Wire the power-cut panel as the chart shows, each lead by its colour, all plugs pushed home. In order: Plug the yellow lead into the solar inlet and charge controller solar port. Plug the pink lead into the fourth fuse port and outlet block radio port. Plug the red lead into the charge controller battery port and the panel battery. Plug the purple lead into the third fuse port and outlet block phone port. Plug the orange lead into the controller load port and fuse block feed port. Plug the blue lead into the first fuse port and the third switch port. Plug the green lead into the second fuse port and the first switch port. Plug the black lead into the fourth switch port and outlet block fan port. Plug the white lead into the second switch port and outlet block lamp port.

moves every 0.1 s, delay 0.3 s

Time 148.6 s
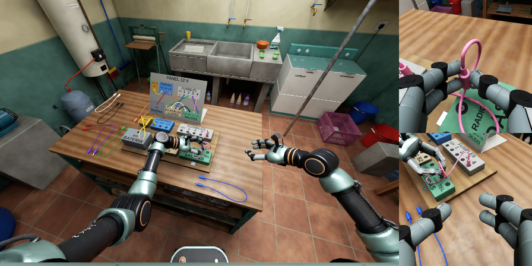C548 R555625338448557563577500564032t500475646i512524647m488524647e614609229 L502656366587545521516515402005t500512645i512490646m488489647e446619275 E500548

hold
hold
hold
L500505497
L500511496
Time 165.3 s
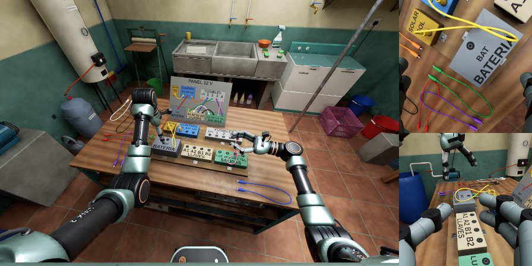C548 R539628352405504531531500595032t500475646i512524647m488524647e583624254 L449634376501596526529525408126t500575645i512426646m488426646e443609289 E500548

B511574486
B511573486
B511574485
B512572486
B511572486
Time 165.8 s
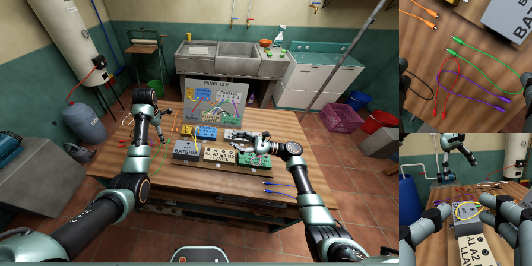C548 R539628352405504531531500595032t500475646i512524647m488524647e583623254 L449634376501596526529525407126t500575645i512426646m488426646e443609288 E500548

B510568487
B510567487
B510562488
B510561488
B509556489
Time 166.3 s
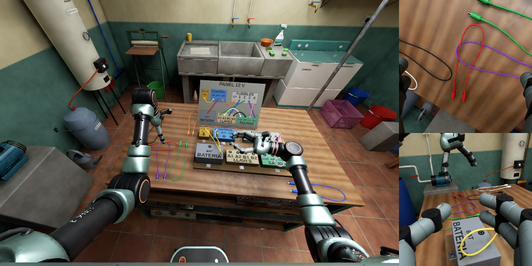C548 R539628352405504531531500595032t500475646i512524647m488524647e586623254 L449634376501596526529525407126t500575645i512426646m488426646e446609287 E500548

B508553490
B507548490
B506543491
B506539492
B505533494
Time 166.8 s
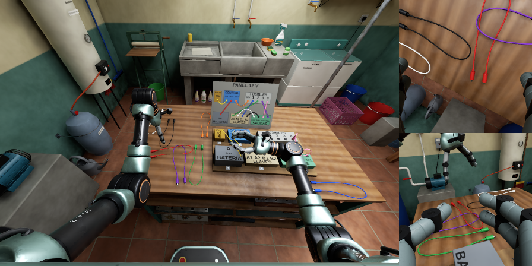C548 R539628352405504531531500595032t500475646i512524647m488524647e585623254 L449634376501596526529525407126t500575645i512426646m488426646e445609288 E500548

B504527495
B503522496
B502516497
B501510498
hold
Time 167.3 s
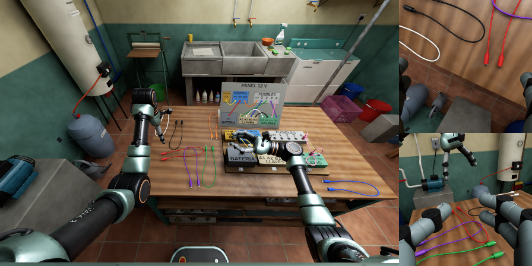C548 R539628352405504531531500595032t500475646i512524647m488524647e586623254 L449634376501596526529525407126t500575645i512426646m488426646e446609288 E500548

hold
hold
hold
hold
hold
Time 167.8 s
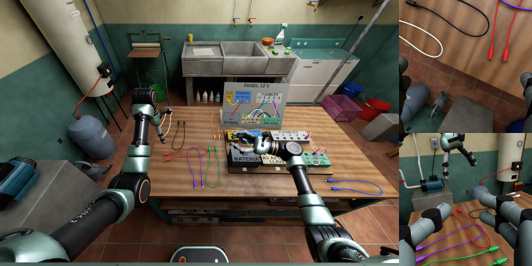C548 R539628352405504531531500595032t500475646i512524647m488524647e587624254 L449634376501596526529525408126t500575645i512426646m488426646e447609288 E500548

L500512490496500500500t500496500i500504500m500504500
L503527480492500500500t500488500i500512500m500512500
L506541471489500500500t500488500i500512500m500512500
L507549467488500500500t500489500i500511500m500511500
L506555466488501500500t500493500i500511500m500511500
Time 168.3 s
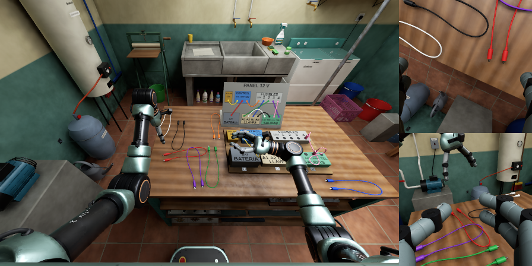C548 R539628352405504531531500595032t500475646i512524647m488524647e586623254 L449635375501597524529523407126t500574645i512427646m488427647e447610287 E500548

L504555469489501500500t500494500i500512500m500512500
L502545478492500500500t500495500i500512500m500511500
L501531488t500494500i500512499m500511499
L500516495499500500500t500493499i500512493m500512494
Lt500492500i500509494m500511492
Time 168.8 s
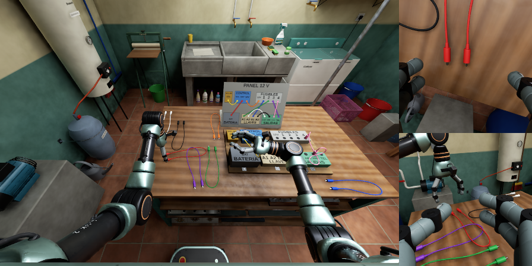C548 R539628352405504531531500595032t500475646i512524647m488524647e586623254 L452662359501600504528503404097t500559646i512445647m488445647e448617278 E500548

Lt500491499i500506493
Lt500491496
Lt500491493m500500499
Lt500499500i500502499m500502499
L500506499t500500499i500499500m500499500
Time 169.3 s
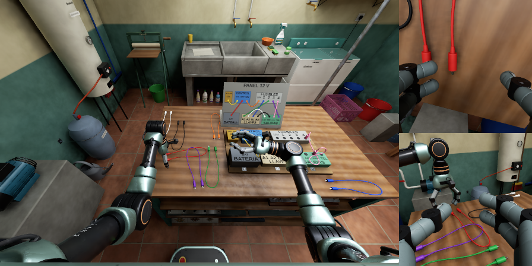C548 R539628352405504531531500595032t500475646i512524647m488524647e586623254 L453671355500600500528500404068t500547645i512462640m488462639e448619276 E500548

L500519500t500497499i500501500m500501500
L499526500500500501500t500491498i500504500m500504500
L499525500t500497497i500499500m500499500
L499517501t500500497
L498508505
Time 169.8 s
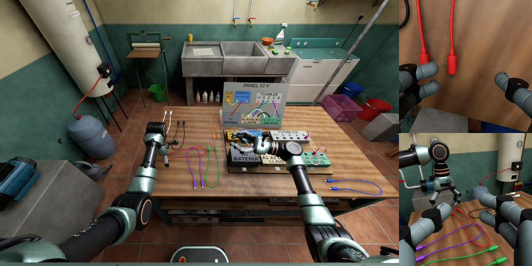C548 R539628352405504531531500595032t500475646i512524647m488524647e586624254 L453675356500600500528500404062t500542642i512463638m488463639e448619276 E500548

L496501509
L495499511
L496499508
hold
L500499500
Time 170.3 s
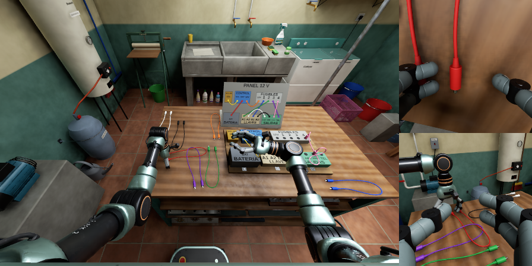C548 R539628352405504531531500595032t500475646i512524647m488524647e586624254 L452683358499600500528500404059t500539638i512463638m488463638e447617279 E500548

Lt500498497i500504494m500504494
Lt500488492i500512493m500512492
Lm500512493
Li500510496m500511496
Lt500496498i500507499
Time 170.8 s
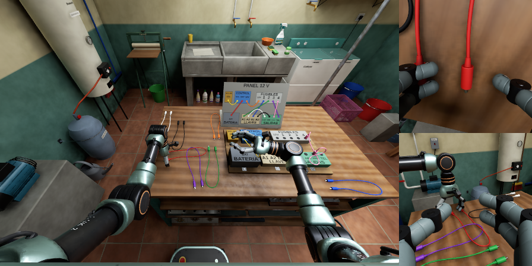C548 R539628352405504531531500595032t500475646i512524647m488524647e586623254 L451683361499600500528500404059t500539637i512463637m488463638e446615281 E500548

Lm500505499
Lt500498500i500503500m500503500
Lt500495500
L499500499
L500503498t500497500
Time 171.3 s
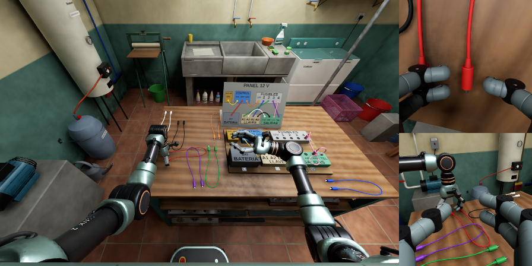C548 R539628352405504531531500595032t500475646i512524647m488524647e586623254 L451683361499600500528500404032t500527630i512478631m488478630e446615281 E500548

L500507497
L500507497
L499505498
L499503499
hold
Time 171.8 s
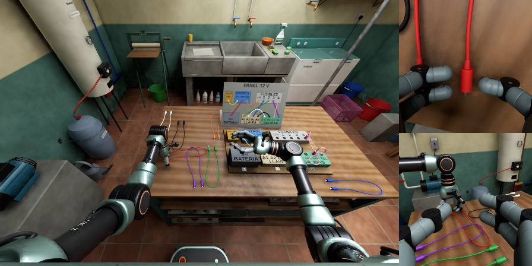C548 R539628352405504531531500595032t500475646i512524647m488524647e586623254 L452684360499600500528500404027t500522630i512479631m488479630e446615281 E500548

hold
Lt500497500i500504500m500504500
Lt500496500i500505500m500505500
hold
Lt500496500i500505500m500505500
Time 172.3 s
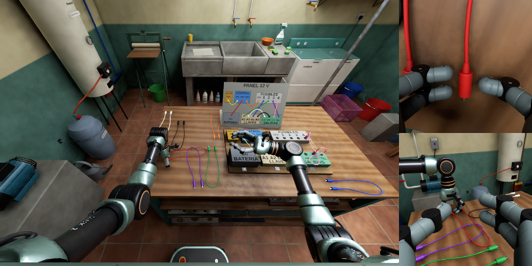C548 R539628352405504531531500595032t500475646i512524647m488524647e586624254 L451686360499600500528500404026t500522630i512479630m488479630e446615281 E500548

Lt500497500i500505500m500505500
Lt500497500i500505500m500505500
Lt500497500i500505500m500505500
Lt500496500i500505500m500505500
Lt500499499i500501499m500501499
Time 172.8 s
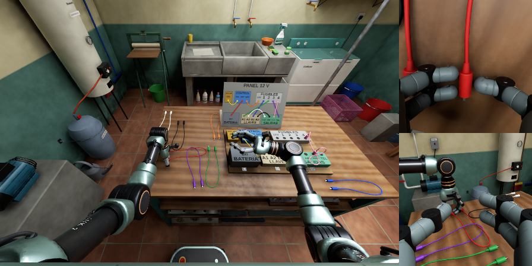C548 R539628352405504531531500595032t500475646i512524647m488524647e586624254 L451686360499600500528500404015t500517630i512486630m488485631e446615281 E500548

Lt500493495i500505496m500505496
Lt500489492i500509494m500509494
Lt500487492i500510494m500510494
Lt500487493i500511495m500511495
hold
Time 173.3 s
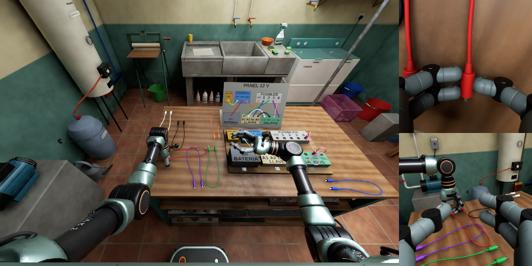C548 R539628352405504531531500595032t500475646i512524647m488524647e586623254 L451686360499600500528500404009t500515629i512489630m488489630e446615281 E500548

hold
L506485504501501499500
R499501499 L514471510501503499500
R500502499 L522457515501507497500
R500502499 L527449516502511494500
R500502499 L530445516505518490500
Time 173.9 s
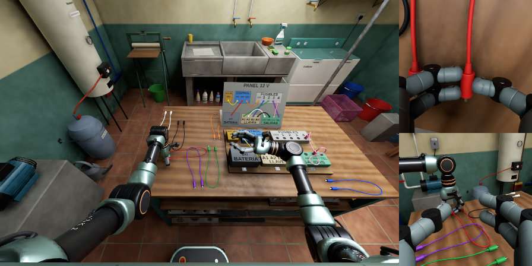C548 R539629352405504531531500595032t500475646i512524647m488524647e586624254 L454681362500600501526501403008t500514629i512490630m488489630e448614282 E500548

R499502498 L530447515507524488500
R498501498 L528450514510528487500
R498502498 L525455512512530486500
R499502499 L523458511514532486500
R499502499 L520463509515531487500
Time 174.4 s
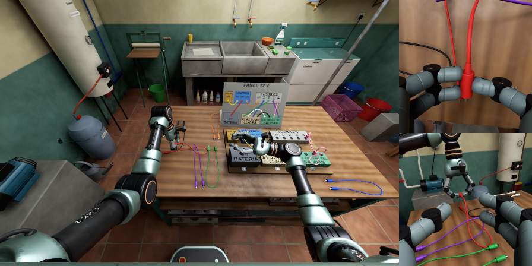C548 R538630352405504531531500595032t500475646i512524647m488524647e586624254 L470654371519598508492509401008t500514629i512490630m488489630e452608288 E500548

R499502499 L519464508517530488500
R499502498 L517464506519529488500
R499502498 L515465504520528489500
R499502498 L513465503522528489500
R499502499 L512465502524527489500
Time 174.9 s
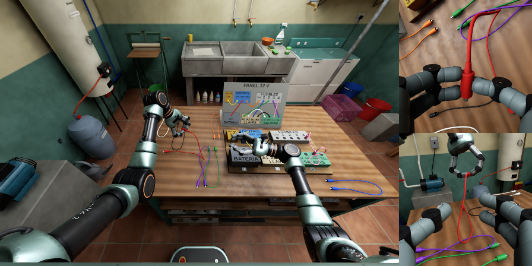C548 R538632352405504531531500595032t500475646i512524647m488524647e585624254 L482634376547587516447542427008t500514629i512490630m488489630e449606290 E500548

R499502499 L510465501525526490500
R499502499 L509465500525524490500
R499502499 L509464499527523490500
R499501498 L506465498528521491500
R499502498 L504463496530520490500
